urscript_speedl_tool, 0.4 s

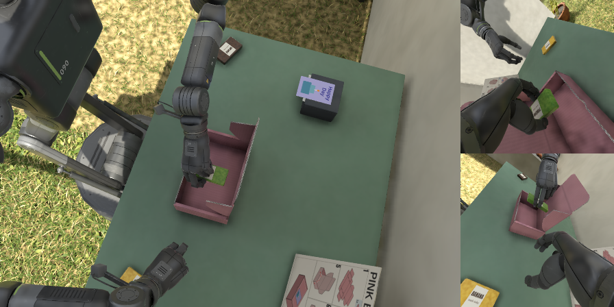R -124 982 44, 0 100 0, 59 0 81, 63, tips 15 8 125, 24 85 125, 6 86 125, -10 40 66, -21 39 60. L -41 996 295, 36 93 -10, 29 0 96, 45, tips 15 -16 124, 24 -76 125, 7 -76 125, -10 -41 59, -22 -41 54. Base. Camera 1153, 3 94 33, 100 -3 0

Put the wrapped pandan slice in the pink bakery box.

speedl(in_tool([-0.001, -0.001, 0.001, 0.00, 0.00, 0.00]), a=5) # right
rq_move(88) # right
set_thumb([0.000, 0.000, 0.000]) # right
set_index([0.000, 0.000, 0.000]) # right
set_middle([0.000, 0.000, 0.000]) # right
set_ring([0.000, 0.000, 0.000]) # right
set_little([0.000, 0.000, 0.000]) # right
speedl(in_tool([0.014, -0.051, 0.087, -0.02, 0.00, -0.02]), a=5) # left
rq_move(175) # left
set_thumb([-0.003, 0.000, 0.001]) # left
set_index([0.000, 0.000, 0.000]) # left
set_middle([0.000, 0.000, 0.000]) # left
set_ring([0.000, 0.000, 0.000]) # left
set_little([0.000, 0.000, 0.000]) # left
set_base([0.000, 0.000, 0.000])
